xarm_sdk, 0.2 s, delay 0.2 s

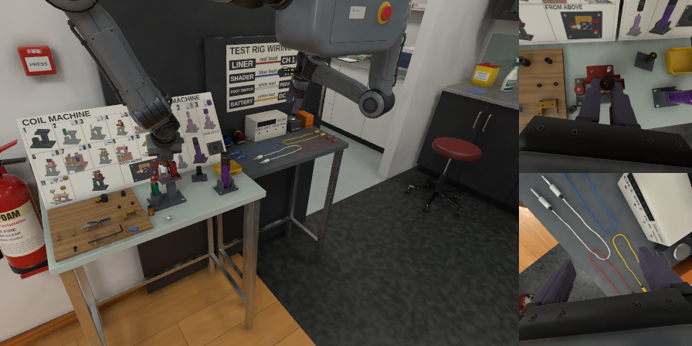R 391 -218 1098, 19 8 -98, 91 -40 14, 94. L 261 407 1050, 55 -13 -82, -23 -97 0, 19. Base. Camera -601 650 1523, 70 -50 -51, -56 -83 5
right.set_servo_cartesian([390.7, -217.8, 1098.2, 171.8, -8.3, 67.4])
right.set_gripper_position(850)
left.set_servo_cartesian([261.0, 407.4, 1050.4, -179.8, -34.7, -13.6])
left.set_gripper_position(168)
base.move(0.0, 0.0, 0.0)

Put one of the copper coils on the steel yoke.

right.set_servo_cartesian([390.7, -217.8, 1098.4, 171.8, -8.3, 67.4])
left.set_servo_cartesian([261.2, 407.2, 1041.0, -179.8, -34.8, -13.6])
left.set_gripper_position(0)
